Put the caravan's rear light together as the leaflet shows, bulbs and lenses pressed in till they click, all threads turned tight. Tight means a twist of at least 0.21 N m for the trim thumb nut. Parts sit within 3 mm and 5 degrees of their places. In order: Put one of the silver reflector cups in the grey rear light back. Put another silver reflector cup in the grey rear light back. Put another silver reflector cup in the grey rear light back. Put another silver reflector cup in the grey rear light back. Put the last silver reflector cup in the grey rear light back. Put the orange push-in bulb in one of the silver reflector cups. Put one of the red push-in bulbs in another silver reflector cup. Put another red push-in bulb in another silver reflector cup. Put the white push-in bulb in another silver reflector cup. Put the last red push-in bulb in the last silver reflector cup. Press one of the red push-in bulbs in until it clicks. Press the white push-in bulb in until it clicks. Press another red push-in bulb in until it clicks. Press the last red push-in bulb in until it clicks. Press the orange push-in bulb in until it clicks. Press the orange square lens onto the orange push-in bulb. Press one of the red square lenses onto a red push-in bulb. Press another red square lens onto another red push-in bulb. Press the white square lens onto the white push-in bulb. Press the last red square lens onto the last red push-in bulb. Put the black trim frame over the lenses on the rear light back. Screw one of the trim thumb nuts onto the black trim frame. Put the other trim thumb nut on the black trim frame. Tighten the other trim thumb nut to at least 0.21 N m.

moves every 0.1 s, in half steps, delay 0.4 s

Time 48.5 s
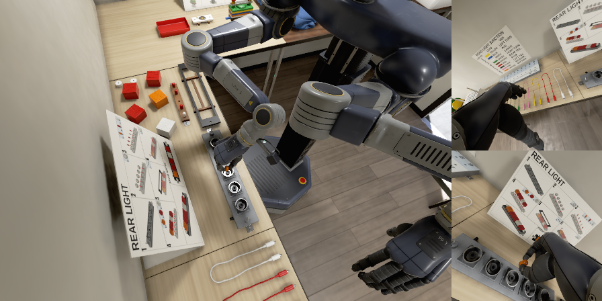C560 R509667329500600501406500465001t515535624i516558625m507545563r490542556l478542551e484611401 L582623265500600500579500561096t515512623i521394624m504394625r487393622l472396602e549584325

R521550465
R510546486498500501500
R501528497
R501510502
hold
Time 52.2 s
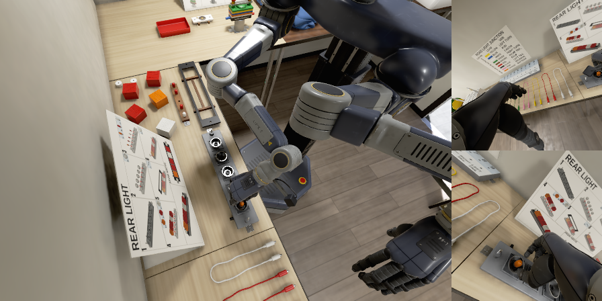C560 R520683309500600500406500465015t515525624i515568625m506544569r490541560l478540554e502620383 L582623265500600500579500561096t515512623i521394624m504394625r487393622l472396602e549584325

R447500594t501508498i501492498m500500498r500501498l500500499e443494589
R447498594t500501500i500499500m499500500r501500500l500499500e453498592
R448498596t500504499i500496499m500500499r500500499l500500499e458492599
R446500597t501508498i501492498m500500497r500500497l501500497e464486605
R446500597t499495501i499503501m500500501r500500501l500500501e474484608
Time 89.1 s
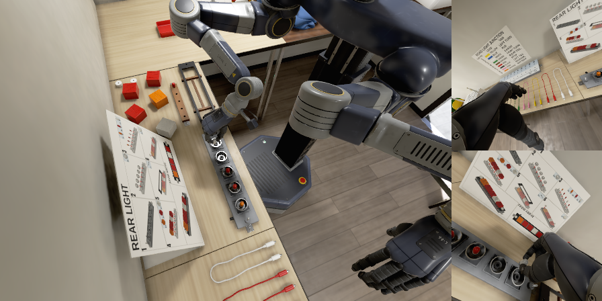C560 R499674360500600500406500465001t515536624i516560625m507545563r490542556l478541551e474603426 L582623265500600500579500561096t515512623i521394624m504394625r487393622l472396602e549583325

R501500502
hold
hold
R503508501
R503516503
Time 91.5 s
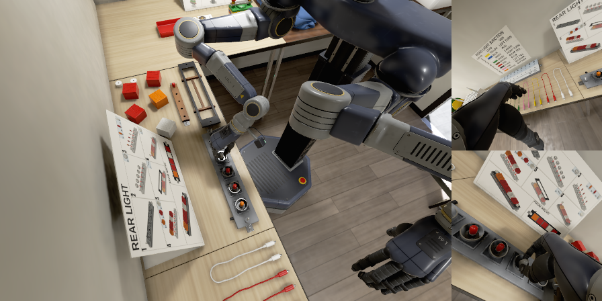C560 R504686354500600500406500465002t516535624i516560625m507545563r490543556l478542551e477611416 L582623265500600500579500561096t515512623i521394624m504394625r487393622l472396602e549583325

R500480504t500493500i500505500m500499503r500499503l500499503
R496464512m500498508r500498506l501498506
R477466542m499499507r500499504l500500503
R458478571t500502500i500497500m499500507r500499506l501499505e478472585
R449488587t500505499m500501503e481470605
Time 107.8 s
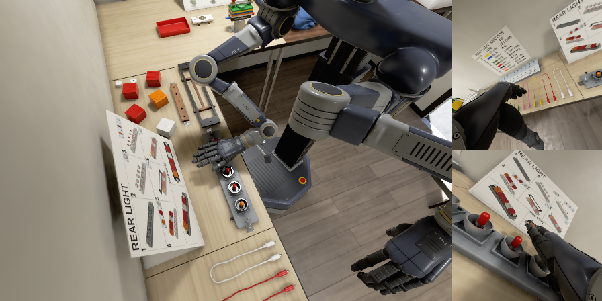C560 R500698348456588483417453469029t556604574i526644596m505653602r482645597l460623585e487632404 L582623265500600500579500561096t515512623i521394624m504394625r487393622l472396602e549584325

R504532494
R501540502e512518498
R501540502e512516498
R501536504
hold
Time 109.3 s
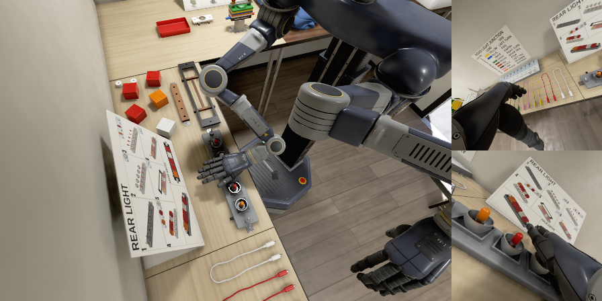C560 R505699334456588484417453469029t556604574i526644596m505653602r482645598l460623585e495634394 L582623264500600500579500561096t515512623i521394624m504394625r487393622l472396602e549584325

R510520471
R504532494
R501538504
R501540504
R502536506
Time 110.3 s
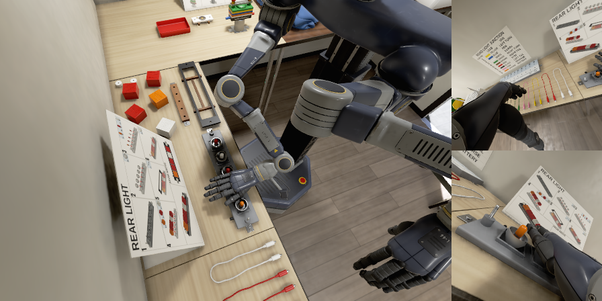C560 R511703319455588483418452470029t556604574i526644596m505653602r482645598l460623585e508637386 L583623265500600500579500561096t515512623i521394624m504394625r487393622l472396602e549583325

R499466496
R505466490
R518478468
R524492449
R524502444e553498470
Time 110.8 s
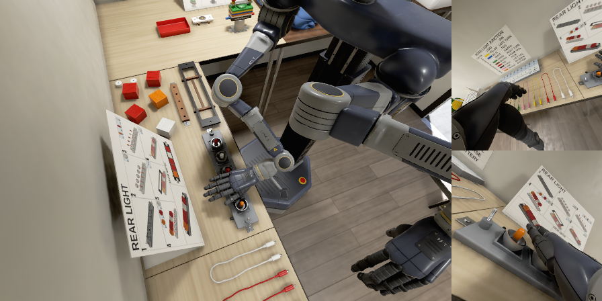C560 R511702319457589484417454469029t556604574i526644596m505653602r482645598l460623585e506635386 L582623264500600500579500561096t515512623i521394624m504394625r487393622l472396602e549584325

R519510453e550500475
R511520472
R504532494
R499538503
R499540503
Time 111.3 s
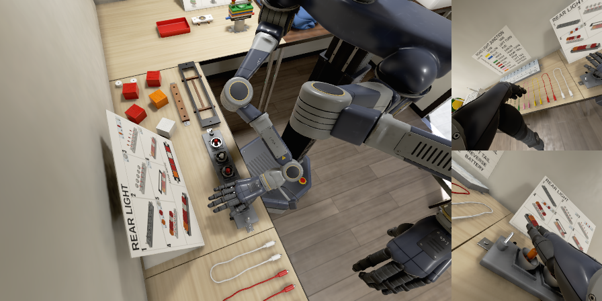C560 R515698307456588484417453469029t556604574i526644596m505653602r482645598l460623585e514634380 L583623265500600500579500561096t515512623i521394624m504394625r487393622l472396602e549584325

R502534506
R498532505
hold
hold
R498512505
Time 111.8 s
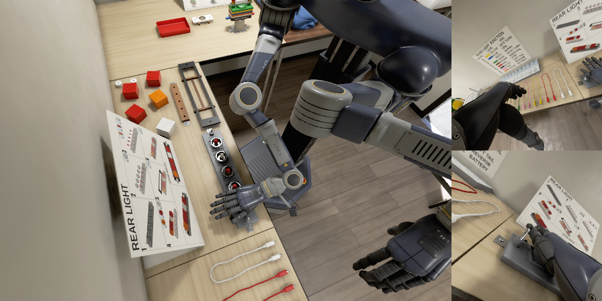C560 R516703304455587483418452470029t556604574i526644596m505653602r482645598l460623585e521637378 L583623265500600500579500561096t515512623i521394624m504394625r487393622l472396602e548583325

R496488508
R496460508502500499500e474472499
R495434510502500495500e462458501
R497432520506500483500e448458510
R495442527511502472500
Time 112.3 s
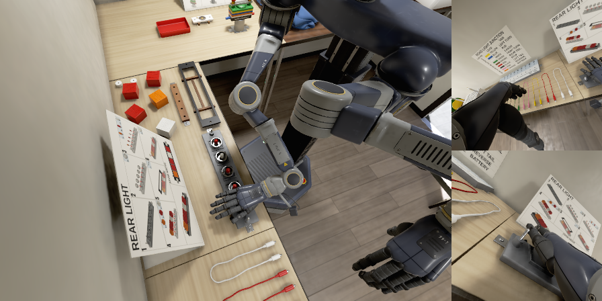C560 R517703305456588483417453469029t556604574i526644596m505653602r482645598l460623585e520637379 L583623265500600500579500561096t515512623i521394624m504394625r487393622l472396602e548584325

R494448530514500467500
R491450529513500465500
R491452529512500468500
R494454525510500471500
R496462523510500475500e470482522
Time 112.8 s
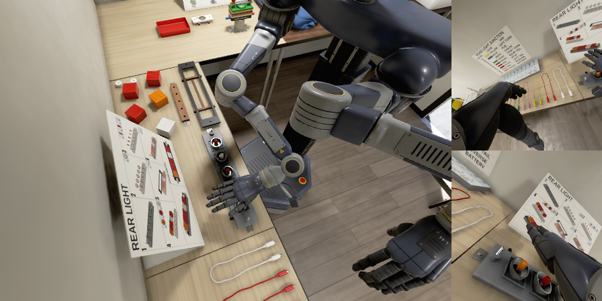C560 R516688309470595489411469467029t556604574i526644596m505653602r482645598l460623585e509628381 L583623265500600500579500561096t515512623i521394624m504394625r487393622l472396602e549583325

R495474517506500483500e480484514
R499486509503500490500
hold
hold
hold
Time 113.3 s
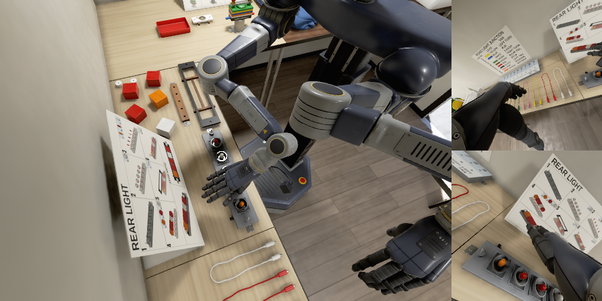C560 R515677316497600499406497465029t556604574i526644596m505653602r482645598l460623585e496623389 L582623265500600500579500561096t515512623i521394624m504394625r487393622l472396602e549584325

hold
R500500504
hold
R500500504
hold
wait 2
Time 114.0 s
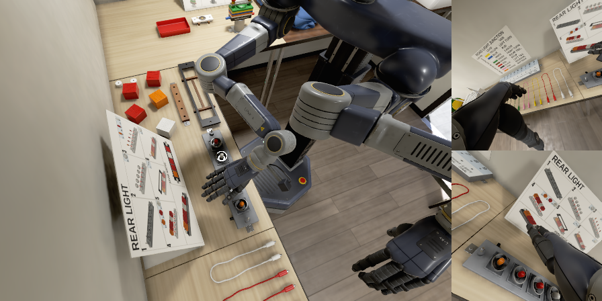C560 R515676316500600500406500465029t556604574i526644596m505653602r482645598l460623585e495622390 L582623265500600500579500561096t515512623i521394624m504394625r487393622l472396602e549584325

Rt503498501i500498502
Rt519481512i499490511m500494507r500493507l500498502
Rt521453530i498477520m501479516r502450523l502482513
Rt499425544i498469523m501468520r506408503l511440515
Rt456412538i499478514m501462514r507411462l517422484
Rt442430519i499484508m501474507r505451451l514442460
Rt460459503l511479462
Rt483483497
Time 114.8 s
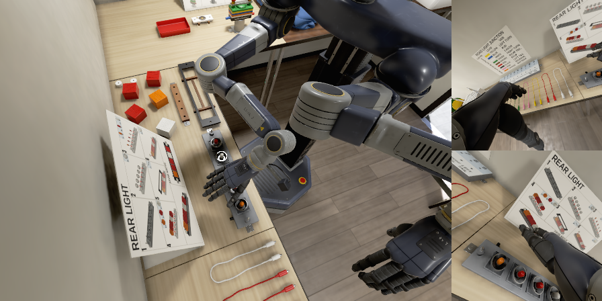C560 R515676317500600500406500465039t573584587i525633608m505645611r483628611l461617590e495622390 L582623265500600500579500561096t515512623i521394624m504394625r487393622l472396602e549584325

Rt492494498r500500494l501500495
R493498511t494510501i500491501m500492500
R481496528t496516501i500487501m500488500
R465496549i500488500m500488500
R449498570500498500500t500503500i500497500m500490500e448498566
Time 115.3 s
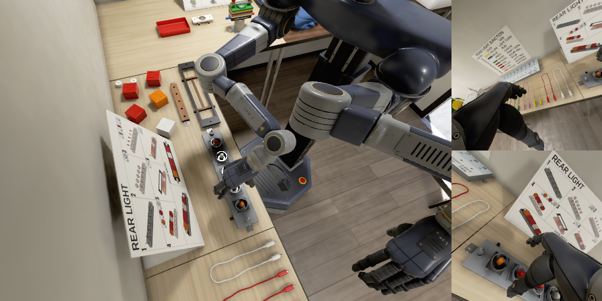C560 R515676317500600500406500465096t521490624i524605625m506606625r490540571l478538561e495622390 L582623265500600500579500561096t515512623i521394624m504394625r487393622l472396602e549584325

R441498582500494500500t500502500i500497500m500495500
R437498585500488500500t500505500i500499500m500499500
R438498587500486500500t501519499i500493500m500495499r500500498l500501499e449500610
R436498587500488500500t500504500i500499500m500497500r500500499l500501500e459492613
R436498587503490501500t500495500m500499500l500500501e468490616
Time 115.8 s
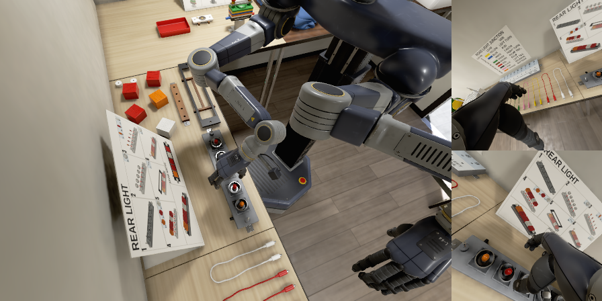C560 R508676326500600500407500464073t515503625i524591626m506592625r490540567l479539559e487622400 L582623265500600500579500561096t515512623i521394624m504394625r487393622l472396602e549584325

R436500587503492501500m500502500r500500501e479488616
R436500587500492500500e490488623
R436498586500492500500m500501500e501486623
R436498586500492500500e513484621
R438498587500492500500e524486623
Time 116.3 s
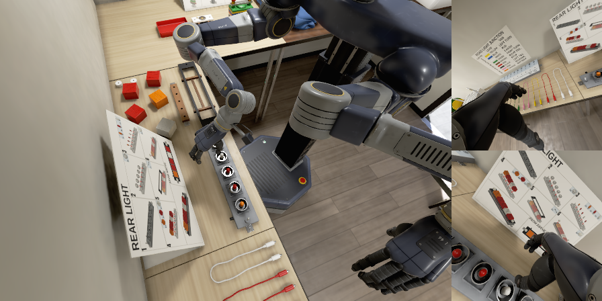C560 R490676350500600500411500454062t515510625i524588626m506587625r490540566l479539559e474621430 L582623265500600500579500561096t515512623i521394624m504394625r487393622l472396602e549583325

R438500587500490500500e535484617
R436500586500490500500e542480608
R436498587500492500500e548478595
R438498587500492500500e551476586
R437498585500492500500e550474571
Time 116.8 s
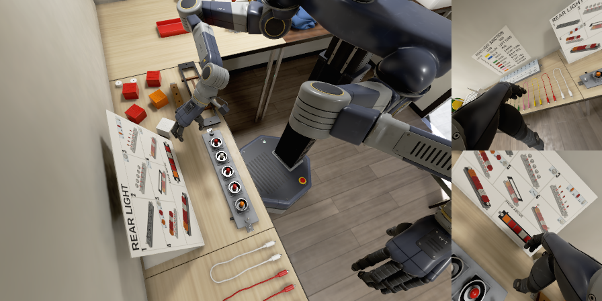C560 R473676373500600500415500447068t515505625i524589626m506589625r490540566l478539560e476618464 L582623265500600500579500561096t515512623i521394624m504394625r487393622l472396602e549583325

R436500586500492500500e547474557
R437500585501488502500
R439502584501486502500
R442506579500488500500
R446510573
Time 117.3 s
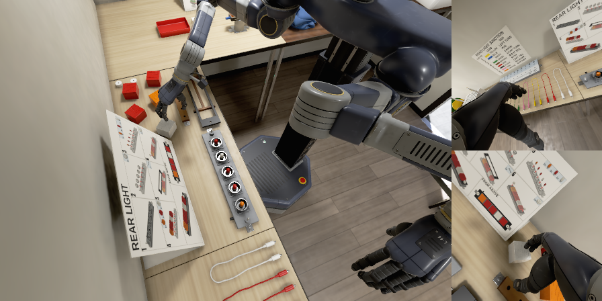C560 R455676397500600500420500440068t515505625i524589626m506589625r490540566l478539560e489611490 L582623265500600500579500561096t515512623i521394624m504394625r487393622l472396602e549584325

R458516560e516508513
R471522543
R484518525
R495510508
R501502502
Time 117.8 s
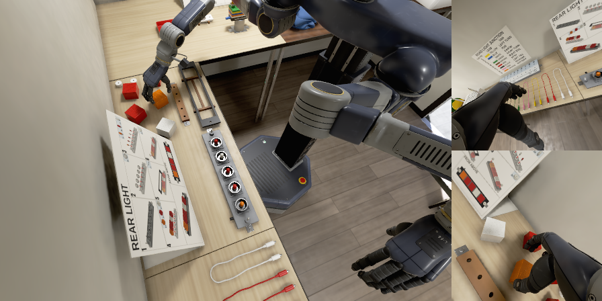C560 R438677419500600499426500433068t515505625i524589626m506589625r490540566l478539560e500608501 L582623265500600500579500561096t515512623i521394624m504394625r487393622l472396602e549584325

hold
hold
hold
hold
R504498499
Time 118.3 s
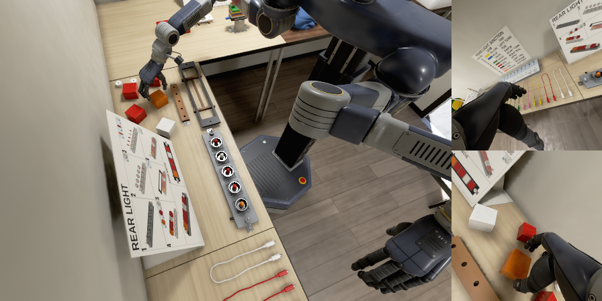C560 R433681425500600499426500433068t515505625i524589626m506589625r490540566l478539560e501611502 L582623265500600500579500561096t515512623i521394624m504394625r487393622l472396602e549584325

R505496496
hold
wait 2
R502510499
R502522499
R502528499
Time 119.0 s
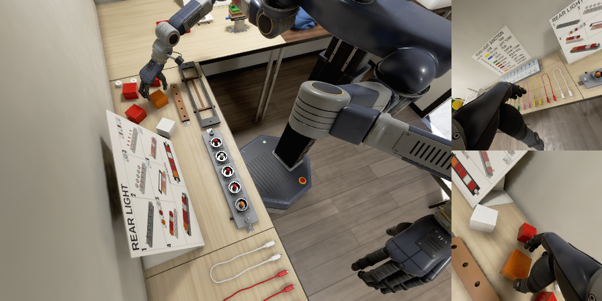C560 R434681425500600500426500433068t515505625i524589626m506589625r490540566l478539560e501611502 L582623265500600500579500561096t515512623i521394624m504394625r487393622l472396602e549584325

R503526501t500504500i500498500m500496500
R503516501i500497500m500495500
R503506501t500504500i500497500m500495500
Rt500504500i500497500m500495500
Rt500504500i500496500m500495500
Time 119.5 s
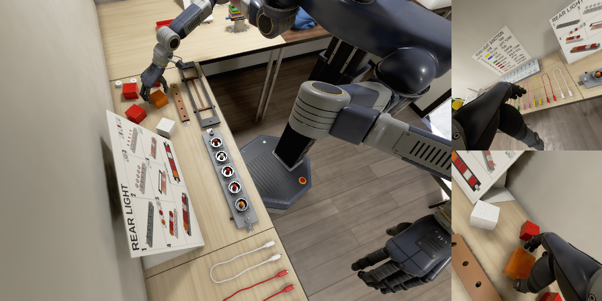C560 R434686425500600500426500433068t515505625i524589626m506589625r490540566l478539560e501613501 L582623265500600500579500561096t515512623i521394624m504394625r487393622l472396602e549584325

R502498499t500504500m500495500
Rt500499500i500496500m500501500
Ri500496500m500501500
R502494499i500496500
R504476499t500506500i500498500m500497500r500500499l500500499
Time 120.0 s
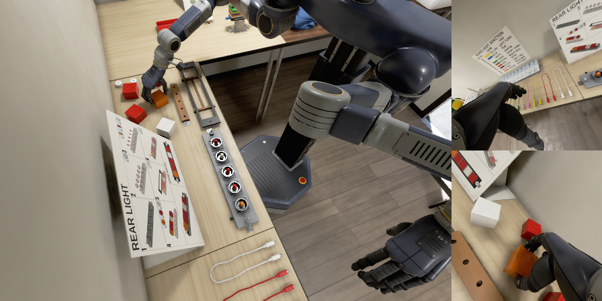C560 R434688425500600500426500433056t515511625i523583626m506582625r490540566l478539560e501615501 L582623265500600500579500561096t515512623i521394624m504394625r487393622l472396602e549584325

R507454495t501519498i500494499m500491498r500500497l501500498e498470501
R518434480t502529495i499489498m500487497l501500497e496452500
R530422461t502529494i499486498m500486497r500500497
R546432440t502530494i499484498m500484497r500500497l501500497
R557448428500504500500r500500497
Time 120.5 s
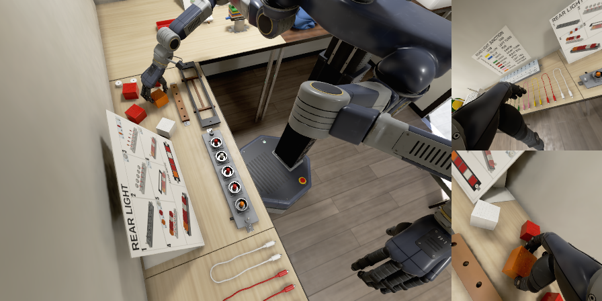C560 R434684424500600499426500433055t515511625i524580626m506581625r490540566l478539559e501614501 L582623265500600500579500561096t515512623i521394624m504394625r487393622l472396602e549584325

R564468419500510500500m499484496r500500497l500500498e463468464
R564482414500512500500m499485496r500500497l500500498e452480452
R566492414500512500500e446496441
R568496413500510500500r500501498l500501498e444506433
R568498413500510500500e442510423
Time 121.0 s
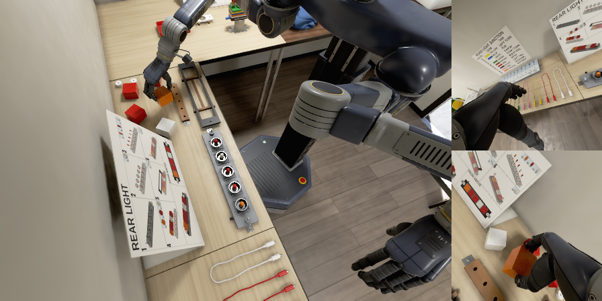C560 R445668410500600500424500435052t515513625i524580626m507580625r490540561l479539555e498602499 L582623265500600500579500561096t515512623i521394624m504394625r487393622l472396602e549584325

R566498414499508498500e444512406
R566498414499508498500r499501499l500501499e448512400
R566498414500508500500e454510387
R568500413500508500500e463510377
R566500414500508500500r500501499l500501499e475510373
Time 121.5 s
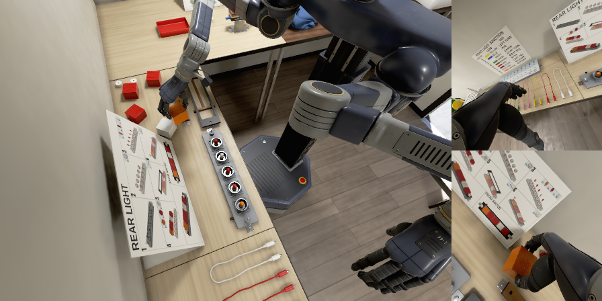C560 R462667386500600500418500442052t515513625i524580626m506580625r490540558l479540552e484601482 L582623265500600500579500561096t515512623i521394624m504394625r487393622l472396602e549583325

R566498414500508500500e485512373
R566498414498508501500e498510373
R569500415498508501500r500502499e512510370
R569500415500508500500e523510372
R567498416500508500500e531512382
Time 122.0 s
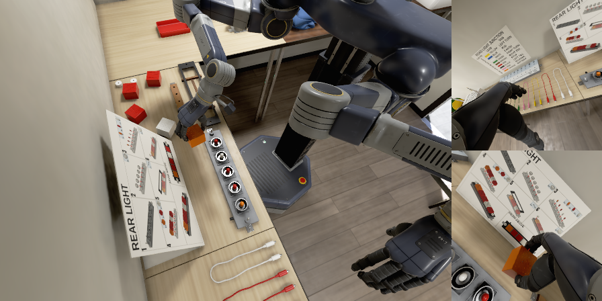C560 R480667362500600500414500449052t515513625i524580626m506580625r490542556l478542551e473603451 L582623265500600500579500561096t515512623i521394624m504394625r487393622l472396602e549584325

R567498416500508500500e540512389
R566500414498510501500e552508391
R567502416498510501500e560508397
R564506419500510500500e566510407
R560512425499510498500e570514417
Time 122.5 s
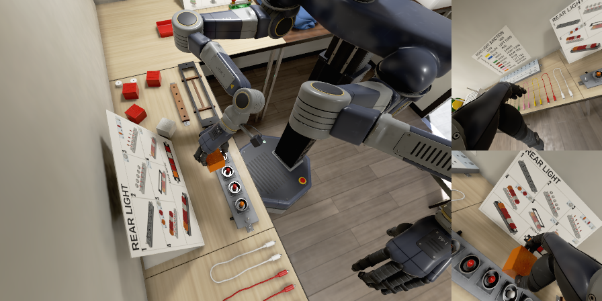C560 R498667338500600500410500456052t515513625i524580626m506580625r490543556l478542551e476606417 L582623265500600500579500561096t515512623i521394624m504394625r487393622l472396602e549583325

R554522431e568518430
R546532440498502501500e560522448
R530538461e543526467
R516540481e525520482
R505526496e512514491
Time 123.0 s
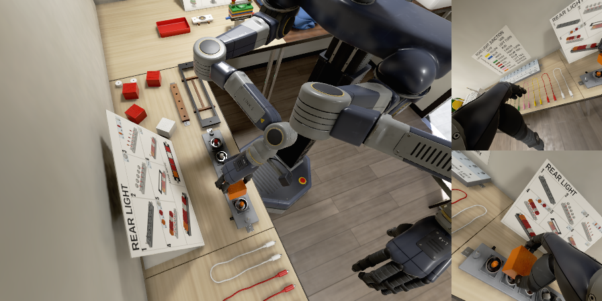C560 R514668317500600501407500464052t515513625i524580626m506580625r490543556l478542551e493609390 L582623265500600500579500561096t515512623i521394624m504394625r487393622l472396602e549584325

R503508501
hold
hold
R499498503
R499498503
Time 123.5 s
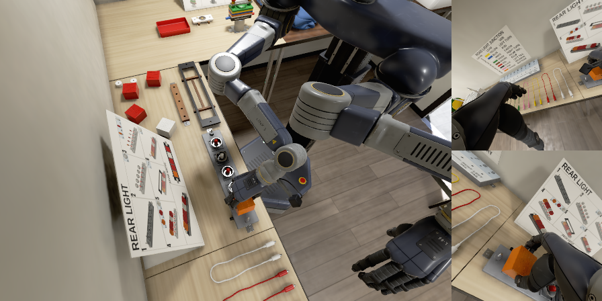C560 R521678307500600500406500465052t515513625i524580626m506580625r490543556l478542551e503614381 L582623265500600500579500561096t515512623i521394624m504394625r487393622l472396602e549584325

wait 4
R500498504
R498498507
Rt503530493i498484497
hold
hold
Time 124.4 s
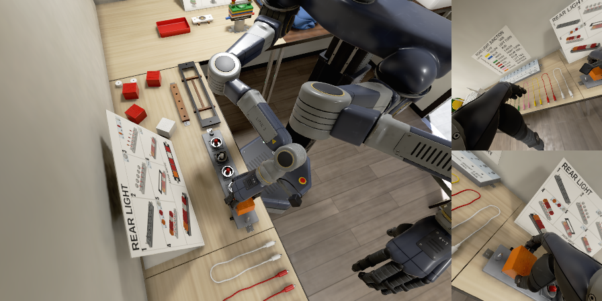C560 R521678307500600500406500465052t515513625i524580626m506580625r490543556l478542551e503614381 L582623265500600500579500561096t515512623i521394624m504394625r487393622l472396602e549584325

R497508499510500498500
R495518498520500497500
R496520500515500494500
R496518501506500493500
R496514501
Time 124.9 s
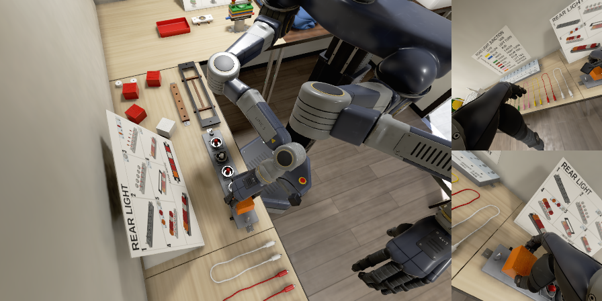C560 R521678307500600501406500465052t516512624i524580625m506579625r490543556l478542551e503614382 L582623265500600500579500561096t515512623i521394624m504394625r487393622l472396602e549584325

R500510504
R504504505
R506502504499500503500
R508504504497500510500
R508506505495500515500
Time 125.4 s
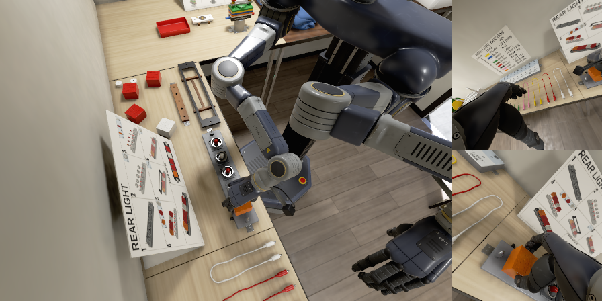C560 R520683307504599511406507465052t516512624i524580625m506579625r490543556l478542551e506617380 L582623265500600500579500561096t515512623i521394624m504394625r487393622l472396602e549584325

R507504506495500510500
Rt501530494i499485498
hold
hold
R500510504t502544487i498477496m499479494r500500501
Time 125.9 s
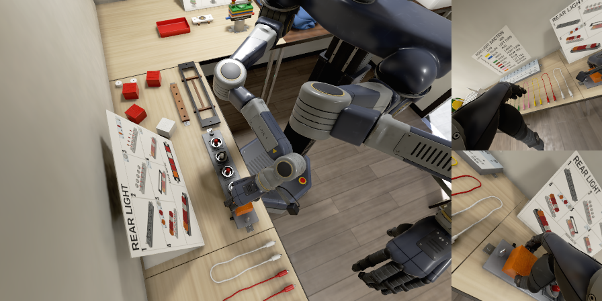C560 R521684307496600508406499465052t516513624i524580625m506580625r490543556l478542551e507617379 L583623265500600500579500561096t515512623i521394624m504394625r487393622l472396602e549584325

R500520504t504552480i497473493m499474491
R498528505t505554478i497470492m499472490
R498534505e506512498
R498534505i498471493r500500499
R498534505
hold
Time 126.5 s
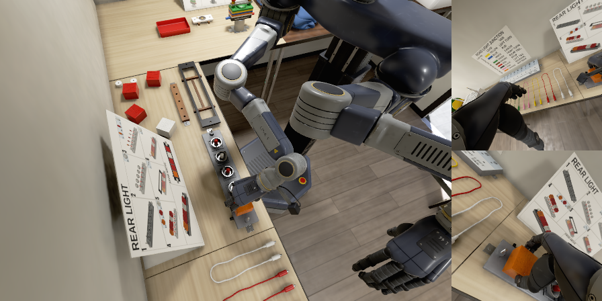C560 R521685307496600507406498465051t516513624i524579625m506579625r490543556l478542551e508618379 L583623265500600500579500561096t515512623i521394624m504394625r487393622l472396602e549584325

hold
hold
hold
R498522507
R498512507
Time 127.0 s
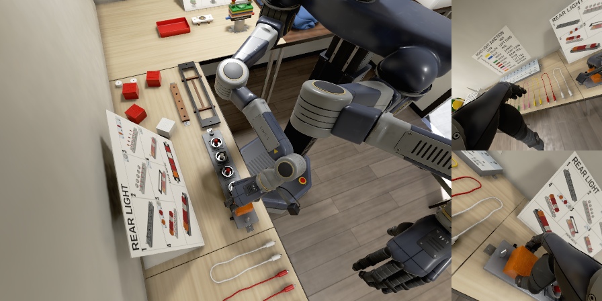C560 R521685307496600506406499465051t515512624i523578625m505578624r490543556l478542551e508618379 L583623265500600500579500561096t515512623i521394624m504394625r487393622l472396602e549584325

R498502507
R498494507
R498492507
hold
hold
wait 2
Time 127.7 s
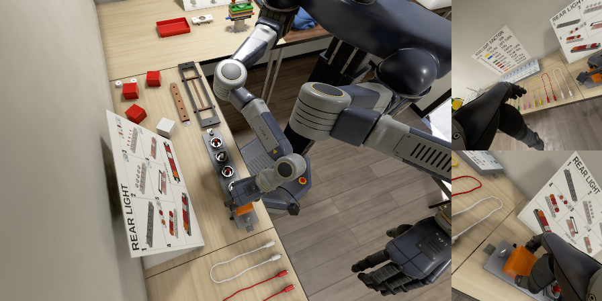C560 R521685307497600508406499465051t516512624i523578625m506578624r490543556l478542551e508617379 L582623264500600500579500561096t515512623i521394624m504394625r487393622l472396602e549584325

Rt503543487i498478495m500479494
R498496505t500515498i499492499m500493499
Rt500499500i500501500m500501500
Rt500498500i500502500m499502500
Rt500497500i500503500m499503500
R500494504i500503500
R501474502t499492499i500507500m500507500r500499502l500499501
R498452505t499493500i500508500m500508500r500496504l501497503
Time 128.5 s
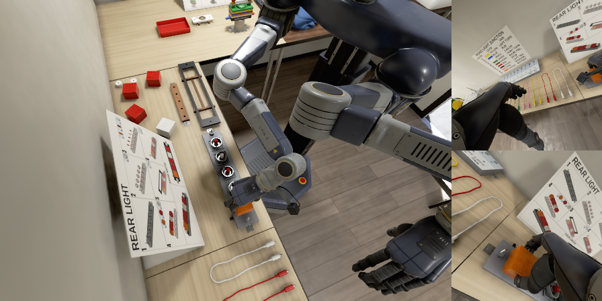C560 R521685307496600507406499465055t516510624i524580625m507580625r490543556l478542551e507617379 L582623265500600500579500561096t515512623i521394624m504394625r487393622l472396602e549583325

R483436523t499496500i500504500m501505500r500499505l500499504e468462518
R465432545t499501500r500499503l500499503e449458534
R448446566500496500500t500502500r500501504l501499505e429468556
R436466581499490498500t500502500l501499504e417478575
R432482587499486498500r500501503l501500504e417486592
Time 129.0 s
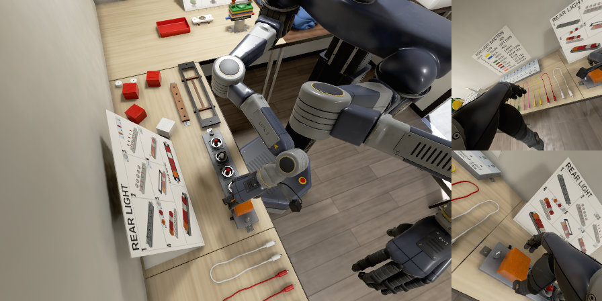C560 R520678308496600507406499465071t516502624i524589626m506588625r490541559l478540553e506615379 L582623265500600500579500561096t515512623i521394624m504394625r487393622l472396602e549584325

R430488588499482498500r500500502e425490602
R432494587499484498500l500500501e434492610
R432498587499486498500r500499501e446490614
R430500588499488498500e458488618
R430500588500488500500r500499501e467490625
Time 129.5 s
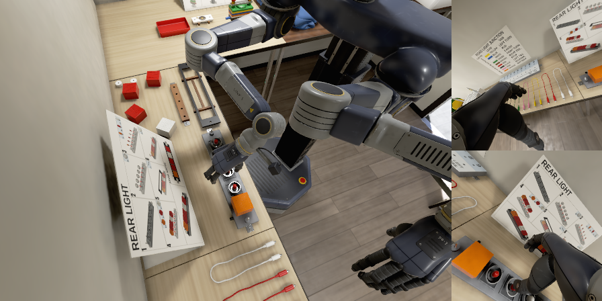C560 R504667328496600506410499457069t515504624i524589625m507589625r490542564l479539559e487607397 L582623265500600500579500561096t515512623i521394624m504394625r487393622l472396602e549583325

R430498588500488500500e480496625
R430498588499488498500e491498631
R430500588499488498500e503496635
R430500588499488498500e517496628
R430498588500490500500e527492620
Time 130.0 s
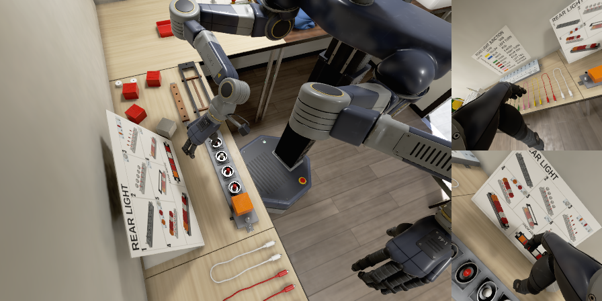C560 R485666351497600505416500446069t515504624i524589625m507589625r490540566l479539560e473604429 L582623265500600500579500561096t515512623i521394624m504394625r487393622l472396602e549584325

R430498588498488501500e538492614
R427500585497486499500e544492601
R423500581499486498500
R419498575499486498500
R413498566497484499500
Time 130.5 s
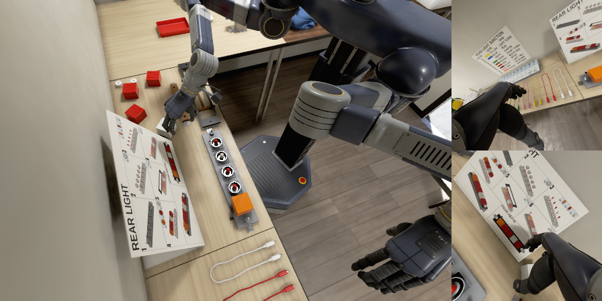C560 R467666373497600504422500437069t515504624i524589625m507589625r490540566l479539560e476602465 L582623265500600500579500561096t515512623i521394624m504394625r487393622l472396602e549584325

R406500556498484501500e518512525
R400500546500484500500e501520504
R397504534500480500500e486538484
R400514524499476498500
R417536518500482500500
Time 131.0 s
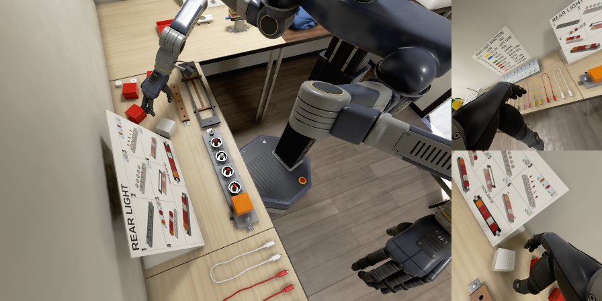C560 R445666394499600501431500427069t515504624i524589625m507589625r490540566l479539560e487602487 L582623265500600500579500561096t515512623i521394624m504394625r487393622l472396602e549584325

R437552515498490501500
R466556511
R487548505
R496526501e497510491
R502508499
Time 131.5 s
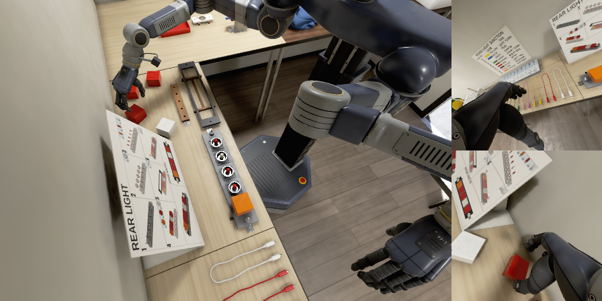C560 R418671403501600500445500417069t515504624i524589625m507589625r490540566l479539560e484613482 L582623265500600500579500561096t515512623i521394624m504394625r487393622l472396602e549584325

hold
hold
R503498501
hold
hold
